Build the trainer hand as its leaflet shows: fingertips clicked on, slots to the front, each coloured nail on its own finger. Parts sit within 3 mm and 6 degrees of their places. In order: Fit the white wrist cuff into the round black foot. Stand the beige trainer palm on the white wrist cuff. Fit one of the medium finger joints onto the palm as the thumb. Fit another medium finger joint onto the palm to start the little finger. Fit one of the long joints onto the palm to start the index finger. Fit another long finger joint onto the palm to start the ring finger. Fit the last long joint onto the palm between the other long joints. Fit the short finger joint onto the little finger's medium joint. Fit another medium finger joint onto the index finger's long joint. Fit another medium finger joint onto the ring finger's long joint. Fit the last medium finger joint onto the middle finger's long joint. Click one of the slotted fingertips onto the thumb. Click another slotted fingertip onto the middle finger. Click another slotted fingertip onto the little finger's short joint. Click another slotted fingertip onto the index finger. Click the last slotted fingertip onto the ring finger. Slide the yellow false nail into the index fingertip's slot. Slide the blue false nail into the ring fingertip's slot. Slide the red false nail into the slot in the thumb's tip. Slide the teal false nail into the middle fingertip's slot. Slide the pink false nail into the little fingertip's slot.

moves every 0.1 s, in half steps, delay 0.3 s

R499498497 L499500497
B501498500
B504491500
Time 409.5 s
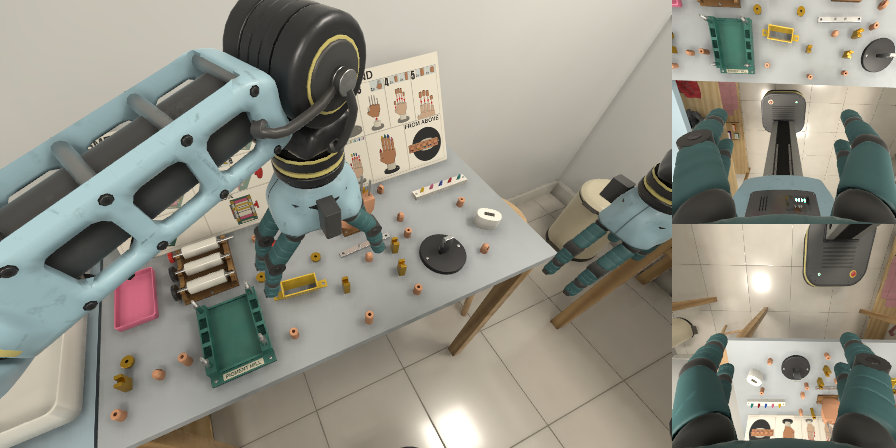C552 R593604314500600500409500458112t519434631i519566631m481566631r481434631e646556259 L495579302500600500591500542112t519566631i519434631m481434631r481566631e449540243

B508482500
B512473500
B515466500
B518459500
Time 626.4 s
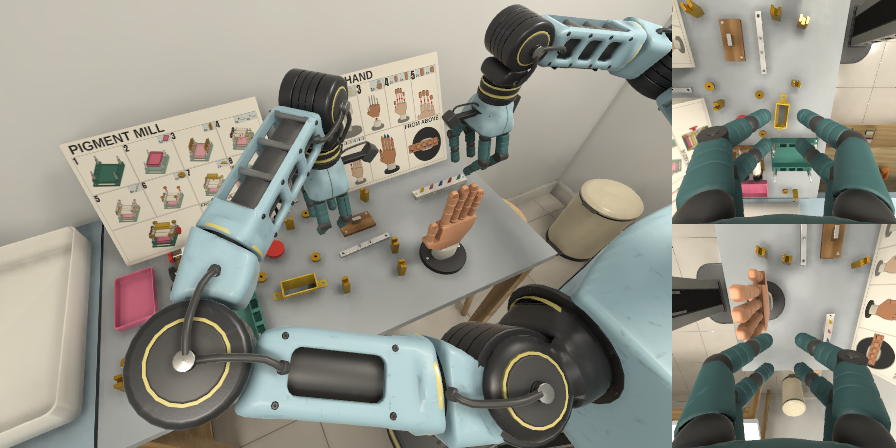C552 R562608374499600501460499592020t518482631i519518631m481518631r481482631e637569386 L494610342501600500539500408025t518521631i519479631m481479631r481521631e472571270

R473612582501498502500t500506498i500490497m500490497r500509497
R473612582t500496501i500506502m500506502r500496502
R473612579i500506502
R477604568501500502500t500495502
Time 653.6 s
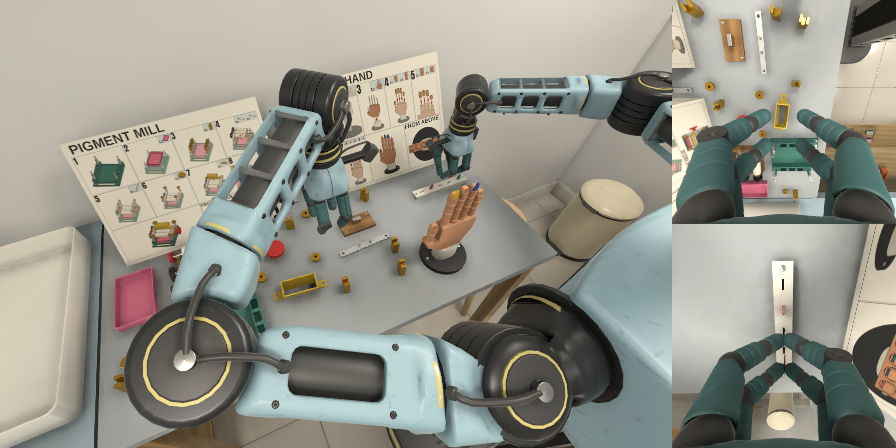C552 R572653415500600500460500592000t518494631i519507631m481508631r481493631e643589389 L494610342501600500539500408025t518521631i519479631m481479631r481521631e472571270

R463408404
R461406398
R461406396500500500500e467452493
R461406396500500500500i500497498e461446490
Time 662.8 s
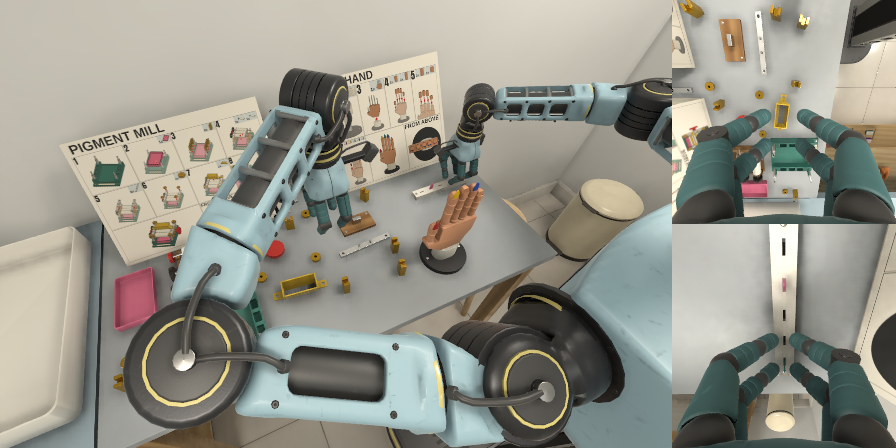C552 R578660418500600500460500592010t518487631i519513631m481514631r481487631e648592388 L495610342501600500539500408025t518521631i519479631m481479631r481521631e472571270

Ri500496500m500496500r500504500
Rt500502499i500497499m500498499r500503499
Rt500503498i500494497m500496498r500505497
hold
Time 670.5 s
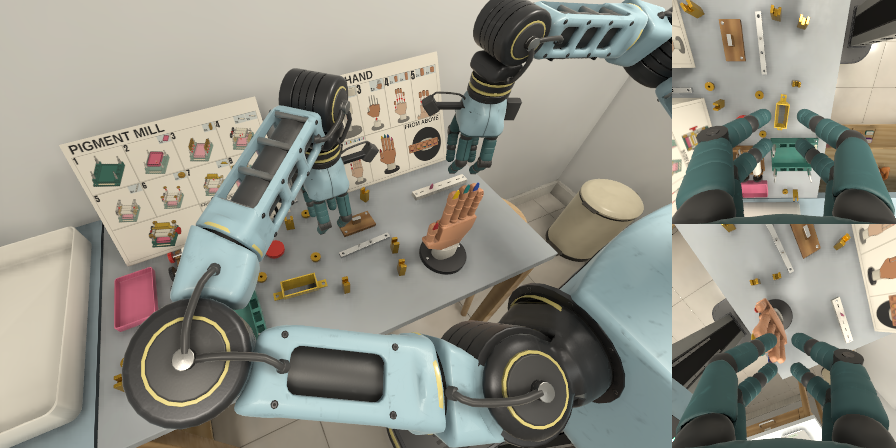C552 R556600365500600502512498599014t518485631i519515631m481515631r481485631e628560381 L494610342501600500539500408025t518521631i519479631m481479631r481521631e472571270

R515556554498588501500e521518511
R516558553498586501500
R516558553500586500500
R515558554501586502500
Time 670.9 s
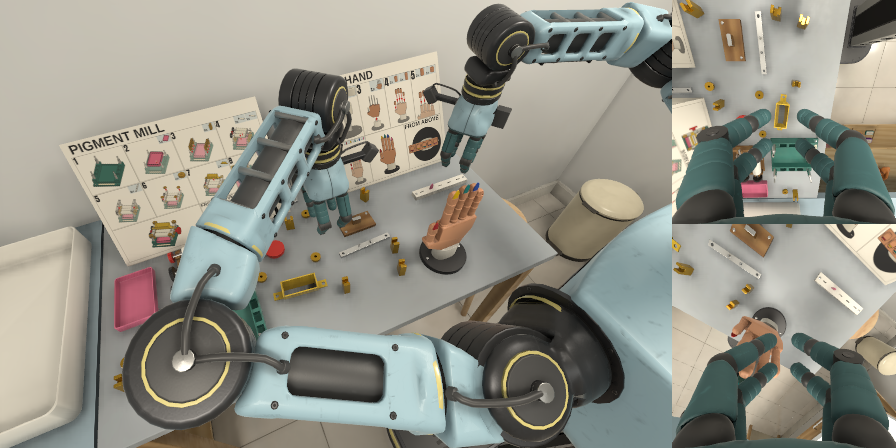C552 R558607374501600502558498582014t518485631i519515631m481515631r481485631e632561383 L494610342501600500539500408025t518521631i519479631m481479631r481521631e472571270

R515558554501586502500
R515558554501588502500
R515558554501588502500
R516556553501586502500
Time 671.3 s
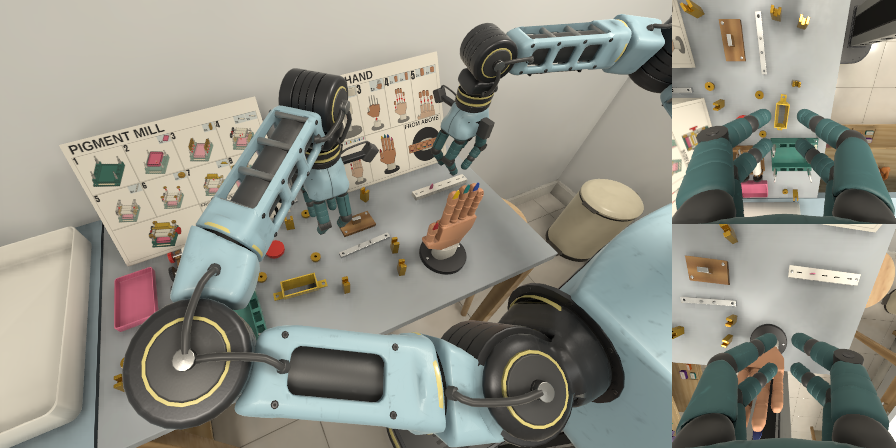C552 R560617383501600500589499545014t518485631i519515631m481515631r481485631e636564384 L494610342501600500539500408025t518521631i519479631m481479631r481521631e472571270

R516556553501586502500
R518558555501586502500
R515558554501586502500
R515558554501588502500e498518504
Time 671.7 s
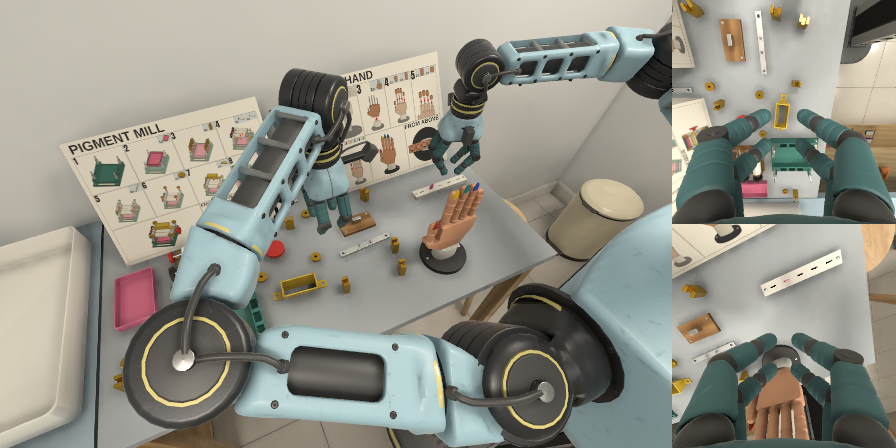C552 R562626392501600500600499498014t518485631i519515631m481515631r481485631e638568386 L494610342501600500539500408025t518521631i519479631m481479631r481521631e472571270

R515556554501588502500
R515556554501588502500
R515558554501586502500
R514560550501578502500
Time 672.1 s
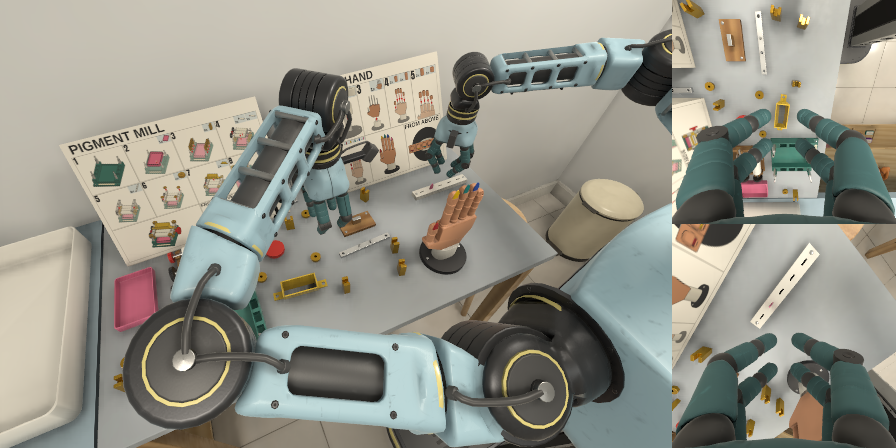C552 R564636401500600500587500451014t518485631i519515631m481515631r481485631e639571387 L494610342501600500539500408025t518521631i519479631m481479631r481521631e472571270

R513562543503568500500
R509556528503548500500
R506548518503530500500
R503530508
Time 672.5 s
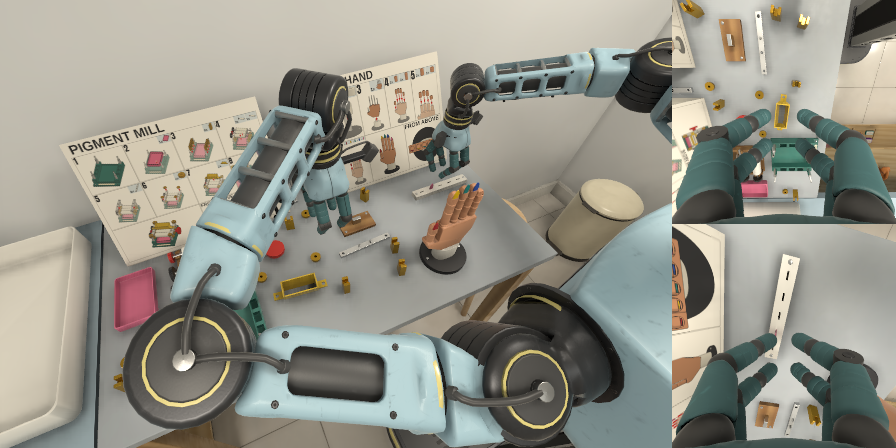C552 R566645410500600499556500417014t518485631i519515631m481515631r481485631e638575387 L494610342501600500539500408025t518521631i519479631m481479631r481521631e472571270

hold
hold
R503502498500500500500
hold
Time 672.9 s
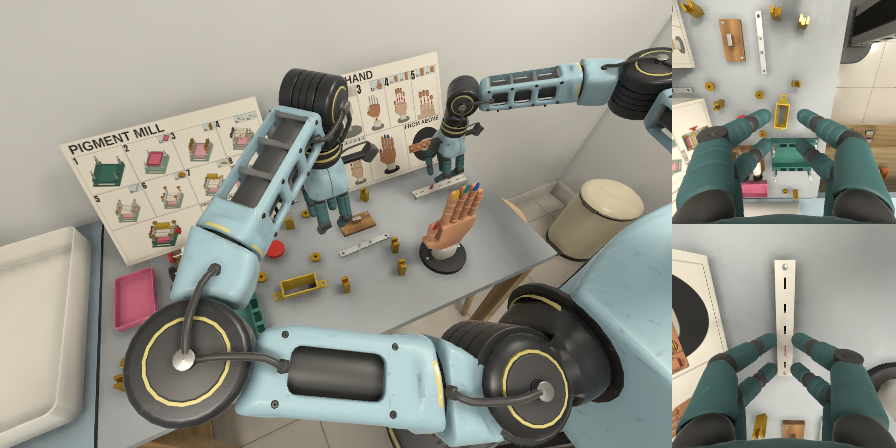C552 R566653413500600500540501408014t518485631i519515631m481515631r481485631e637579388 L494610342501600500539500408025t518521631i519479631m481479631r481521631e472571270

hold
hold
R503512498
R504526499
R504534499
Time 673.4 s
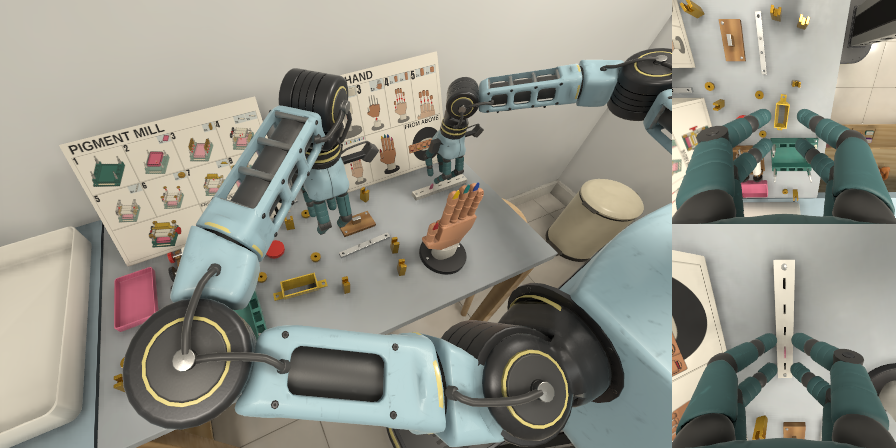C552 R566653413500600501540501408014t518485631i519515631m481515631r481485631e637579388 L494610342501600500539500408025t518521631i519479631m481479631r481521631e472571270

R504534499
R503524498
hold
hold
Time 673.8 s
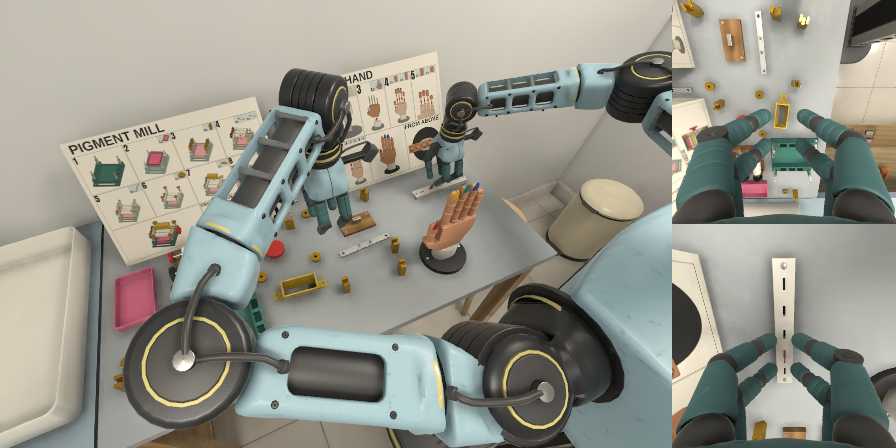C552 R566656413500600500540500408014t518485631i519515631m481515631r481485631e636581388 L494610342501600500539500408025t518521631i519479631m481479631r481521631e472571270

Rt500505500i500495500m500496500r500505500
hold
Rt500506500i500495500m500496500
Rt500506500i500495500m500495500r500505500
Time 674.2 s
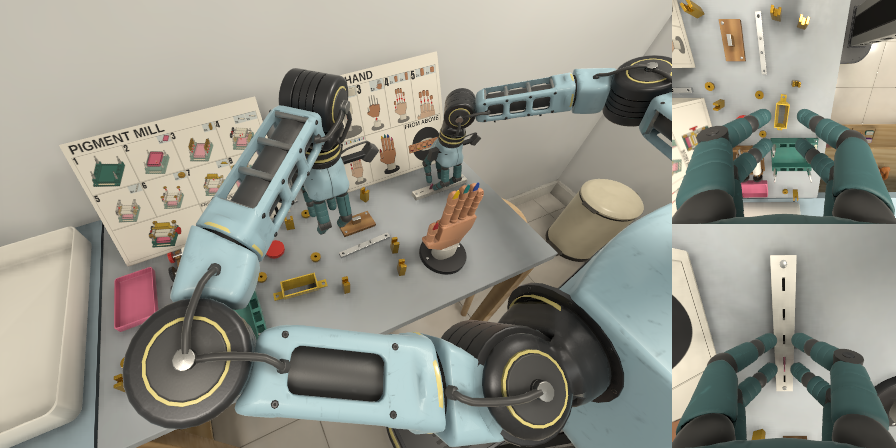C552 R567660413500600500540500408014t518485631i519515631m481515631r481485631e636582388 L494610342501600500539500408025t518521631i519479631m481479631r481521631e472571270

Rt500506500i500495500r500505500
Ri500495500m500495500r500505500
Ri500495500m500495500r500504500
Rt500503498i500496498m500497498r500503498
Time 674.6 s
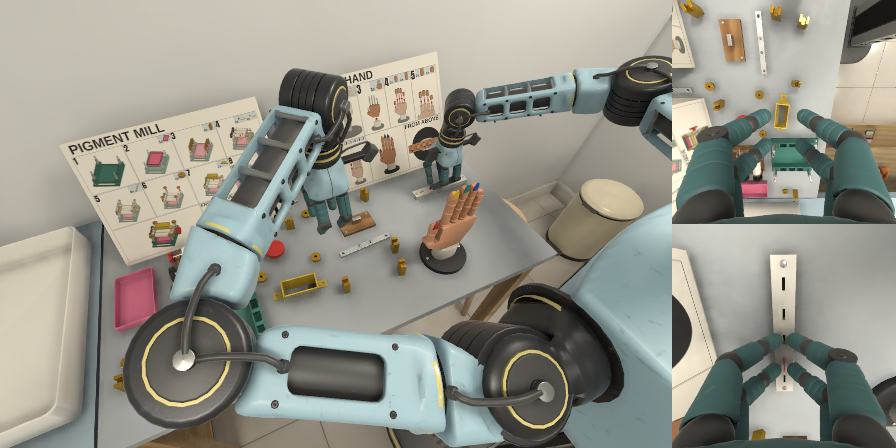C552 R567660413500600500540501408002t518492631i519510631m481510631r481490631e636582388 L494610342501600500539500408025t518521631i519479631m481479631r481521631e472571270

Rt500504498i500495497m500496498r500505498
Ri500495497
Rm500496498r500504498
hold
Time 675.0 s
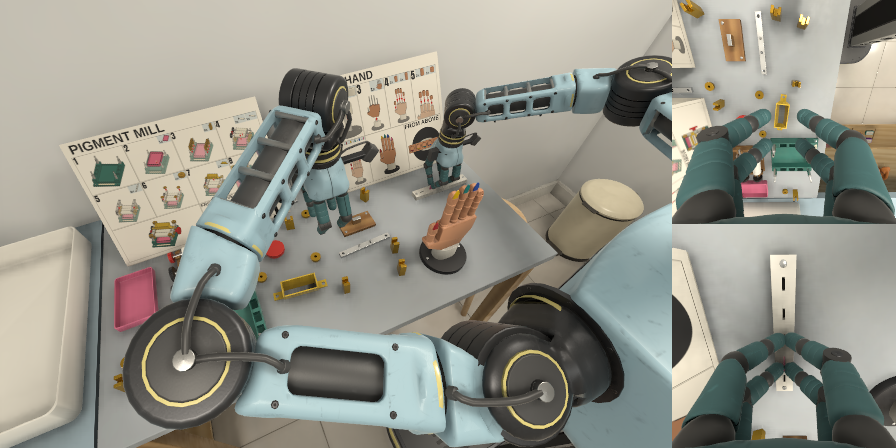C552 R567659413500600500540501408000t518495631i519508632m481508631r481493631e636582388 L494610342501600500539500408025t518521631i519479631m481479631r481521631e472571270

hold
R503490498
R503482498
R502474499i500496498
R502470499
R503472500t500503498
